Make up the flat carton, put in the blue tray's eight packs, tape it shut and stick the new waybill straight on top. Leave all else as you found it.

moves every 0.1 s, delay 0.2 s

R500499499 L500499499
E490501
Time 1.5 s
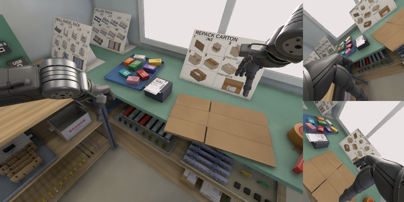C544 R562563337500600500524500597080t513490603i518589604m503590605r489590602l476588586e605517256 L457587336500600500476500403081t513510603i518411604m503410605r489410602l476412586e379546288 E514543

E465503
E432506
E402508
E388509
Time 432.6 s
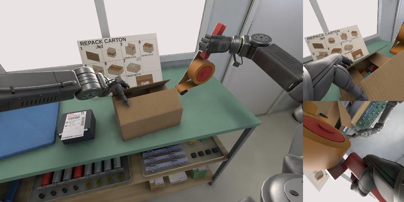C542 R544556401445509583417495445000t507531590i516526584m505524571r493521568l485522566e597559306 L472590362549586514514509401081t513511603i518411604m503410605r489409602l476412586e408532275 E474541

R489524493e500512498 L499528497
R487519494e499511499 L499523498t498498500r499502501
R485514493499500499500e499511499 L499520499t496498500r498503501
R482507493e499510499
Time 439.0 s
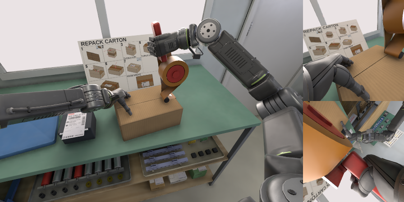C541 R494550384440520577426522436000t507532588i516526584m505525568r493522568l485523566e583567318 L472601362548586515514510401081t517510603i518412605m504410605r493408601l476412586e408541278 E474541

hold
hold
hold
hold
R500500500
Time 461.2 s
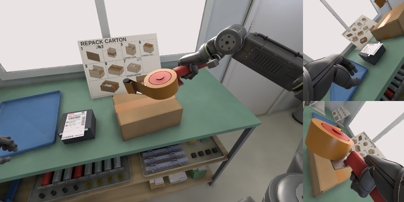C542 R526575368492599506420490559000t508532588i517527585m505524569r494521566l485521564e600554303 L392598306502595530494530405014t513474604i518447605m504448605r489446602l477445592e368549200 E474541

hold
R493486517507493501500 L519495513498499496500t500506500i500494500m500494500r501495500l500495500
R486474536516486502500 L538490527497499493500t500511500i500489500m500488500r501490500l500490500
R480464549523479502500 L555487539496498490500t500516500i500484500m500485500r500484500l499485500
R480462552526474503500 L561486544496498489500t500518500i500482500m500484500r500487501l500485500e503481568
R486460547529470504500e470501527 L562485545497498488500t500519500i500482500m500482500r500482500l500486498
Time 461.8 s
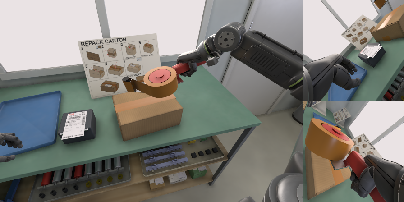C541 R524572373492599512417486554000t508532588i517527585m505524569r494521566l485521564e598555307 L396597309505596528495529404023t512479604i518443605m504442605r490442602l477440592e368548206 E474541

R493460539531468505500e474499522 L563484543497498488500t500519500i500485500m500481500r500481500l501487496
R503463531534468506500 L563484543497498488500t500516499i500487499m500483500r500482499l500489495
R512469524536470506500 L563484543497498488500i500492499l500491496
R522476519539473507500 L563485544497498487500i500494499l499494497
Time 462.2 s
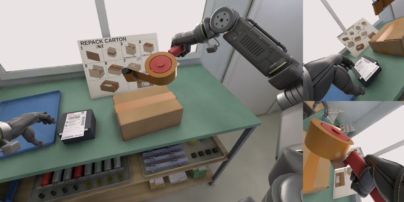C542 R519560389482591536406473520000t508532588i517527585m505524569r494521566l485522564e589555315 L416592323516596524501524403068t512501605i518421606m503421606r490421603l477422591e370542226 E474541

R530481515541477507500 L563485544497497487500e532494563
R538485511543481508500 L562485544497497487500
R544488508544485508500 L562484543497497488500
R549491507545488508500 L562484543497498488500
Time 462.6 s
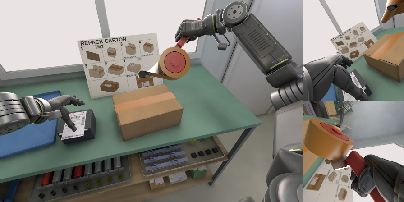C542 R523551397461569561408468477000t508532588i517527585m505524569r494521566l485522564e587558316 L436588337528594520506519402081t512510603i518412605m503410606r489410602l476413586e378539247 E474541

R549494506545490508500 L562484544497498488500e547499551
R544496505540493507500 L561485544497498488500e550502548
R535498503531496506500 L558486542497498488500e551503543
R522499501519498504500 L542489530498498491500
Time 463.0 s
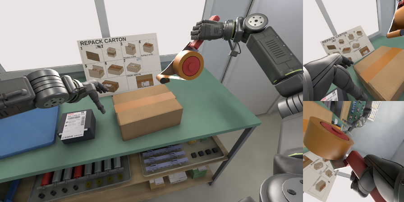C542 R537547400446530579416480450000t508532588i517527585m505524568r494521566l485522564e592563311 L456583351539590516511513401081t512510603i518412605m503410606r489410602l476412586e391538264 E474541

L523493516
hold
R499497496501500500500
hold
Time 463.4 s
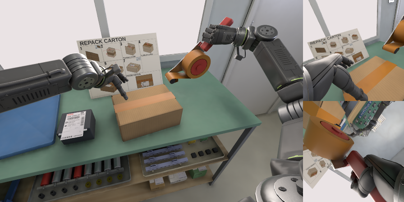C542 R546546402442504581419490443000t508532588i517527585m505524568r494521566l485522564e592566309 L472580361548587514513508401081t512510603i518412605m503410606r489410602l476412586e403539274 E474541

hold
R500499498
Rt495492508i499499495m500501495r499500494l502502496
Rt494486510
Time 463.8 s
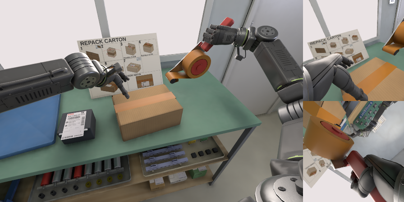C542 R546546402442503581419491443000t508532588i517527585m505524568r494521566l485522564e592566310 L472579362549586514514509401081t512510603i518412605m503410606r489410602l476412586e404539275 E474541

Rt494485510m500501494
R499498498499500499500t497488505i500499499r499500494 L500499498
Rt497486504 L500499498
Rt496482503l502500495
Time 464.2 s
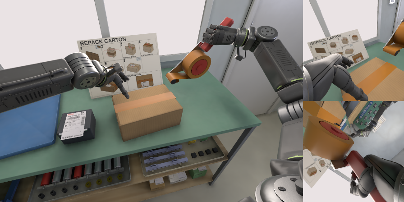C542 R546546402442503581419491443000t504520597i516527581m505525569r494522566l485523565e592566310 L472580362549586514514509401081t512510603i518412605m503410606r489410602l476412586e404539275 E474541

Rt494482501
R499498497t491483498
Rt490483495
Rt491485493
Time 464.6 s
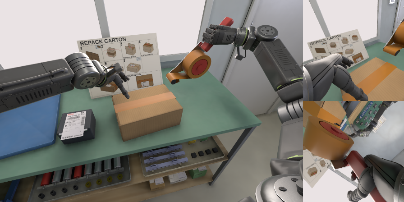C542 R546546402442504581419492443012t499501601i516527581m505525569r493522566l484523565e592566310 L472580362549586514514509401081t512510603i518412605m503410606r489410602l476412586e404539275 E474541

Rt494487493
Rt498488493i499500500
hold
hold
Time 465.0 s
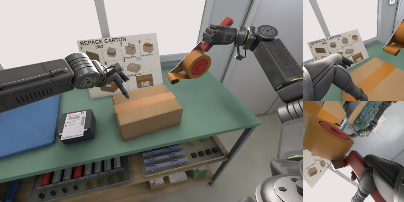C542 R546546402442504581419492443029t490484596i516527581m505525569r493522566l484523565e592566310 L472580362549586515514509401081t512510603i518412605m503410606r489410602l476412586e404539275 E474541

Rt506506505
Rt506510507
R499498496t505509506
R499497496t499501500
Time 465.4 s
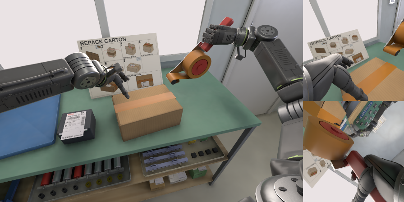C542 R546546402442504581419492443034t490479593i516527582m505525569r493522566l484523565e592566310 L472580362549586515514509401081t512510603i518412605m503410606r489410602l476412586e404539275 E474541

Rt496495496
Rt494494495
hold
hold
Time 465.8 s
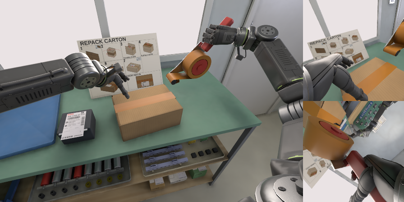C542 R546546401442504581419492443029t493485597i516527582m505525569r493522566l484523565e592566309 L472580362549586514514509401081t512510603i518412605m503410606r489410602l476412586e404539275 E474541

Rt498500499i501498494m500502495r499502496l502502497
Rt499509504i500498494m499500494r500500493l502500494
Rt500516506
Ri500499498m500500493
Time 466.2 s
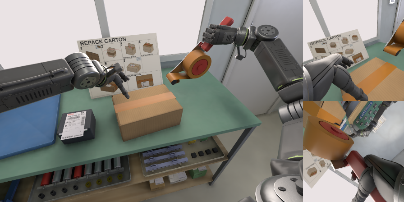C542 R546546401442504581419492443032t490481594i516527580m505526569r493523567l484524565e592566309 L472580362549586514514509401081t512510603i518412605m503410606r489410602l476412586e404539275 E474541

Rt500507502
Rt497498499m500500493l503500494
Rt495495497
Rt494495496
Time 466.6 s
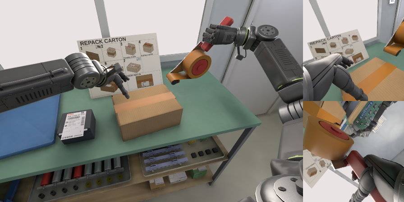C542 R546546401442504581419492443021t491493599i516527578m505526569r493523566l484524564e592566309 L472580362549586514514509401081t512510603i518412605m503410606r489410602l476412586e404539275 E474541

hold
hold
R501511498501500494500 L499512498
R503523499501501488500 L499525499
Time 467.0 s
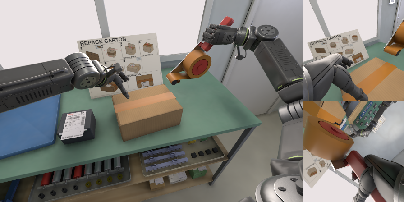C542 R546546401442504581419492443027t487487596i516527578m505526569r493523566l484524564e592566309 L472580362549586514514509401081t512510603i518412605m503410606r489410602l476412586e404539275 E474541

R505534500502502483500 L499536499
R506537501502502482500 L499540499
R503536499502502485500 L499538499e502522504
R500533497501501488500 L499534499e503520504
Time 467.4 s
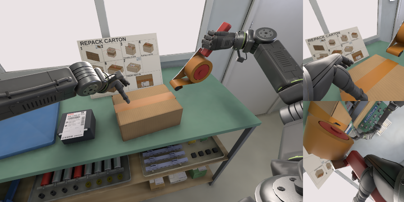C542 R547554402444510582417502444027t487487596i516527578m505526569r493523566l484524564e593566309 L472587362549586514514509401081t512510603i518412605m503410606r489410602l476412586e404542276 E474541

R495529495500501492500 L499529498e503515503
R492525494 L499525498
R488520493e499513497 L499519498
R485514492e498514497 L500514498
